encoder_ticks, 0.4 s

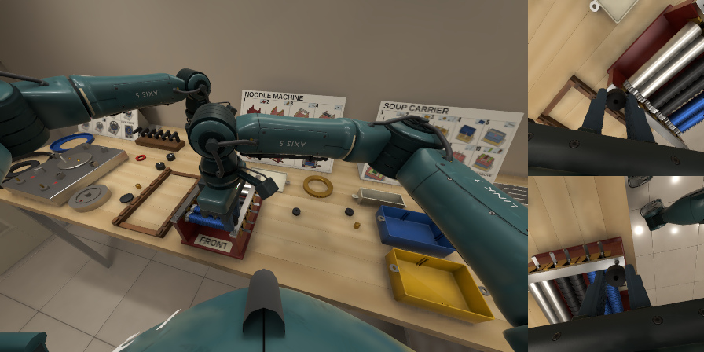R joints 89 3 -82 102 -89 98 -158, 336 69 167, -1 0 -100, -97 23 1, 25. L joints 104 27 -106 72 -75 85 148, 561 166 168, 0 1 -100, -96 -27 0, 25. Torso joints 439. Base. Head 0 42. Camera 113 0 493, 74 0 -67, 0 -100 0
3060,2086,1120,3204,1037,3166,248,25,3232,2355,839,2866,1193,3017,3735,25,439,0,0,2048,2048,2526

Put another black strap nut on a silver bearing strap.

3056,2084,1110,3209,1028,3164,260,0,3227,2361,836,2872,1188,3009,3735,1,439,0,0,2048,2047,2526
